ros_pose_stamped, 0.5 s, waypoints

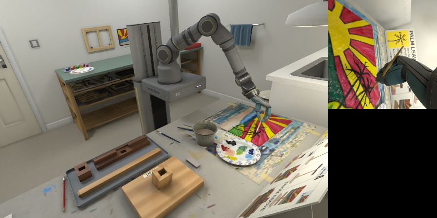R 530 176 59, 20 -42 -88, 90 43 0, 0, tips 13 35 105, 17 44 105, 3 46 106. Base. Camera 895 -626 551, -74 50 -45, 59 80 -10
pose: {position: {x: 0.5302, y: 0.1757, z: 0.0587}, orientation: {x: 0.520, y: 0.820, z: -0.130, w: 0.203}}
gripper: {position: 0.0000}
thumb: {thumb_x: 0.0132, thumb_y: 0.0349, thumb_z: 0.1047}
index: {index_x: 0.0172, index_y: 0.0445, index_z: 0.1046}
middle: {middle_x: 0.0033, middle_y: 0.0460, middle_z: 0.1057}
base: {forward: 0.0000, left: 0.0000, turn_left: 0.000}

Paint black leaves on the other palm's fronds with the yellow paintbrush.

pose: {position: {x: 0.5472, y: 0.1637, z: 0.0578}, orientation: {x: 0.527, y: 0.815, z: -0.132, w: 0.202}}
thumb: {thumb_x: 0.0118, thumb_y: 0.0404, thumb_z: 0.1028}
index: {index_x: 0.0170, index_y: 0.0422, index_z: 0.1038}
middle: {middle_x: 0.0040, middle_y: 0.0415, middle_z: 0.1032}
base: {forward: 0.0001, left: -0.0002, turn_left: -0.001}
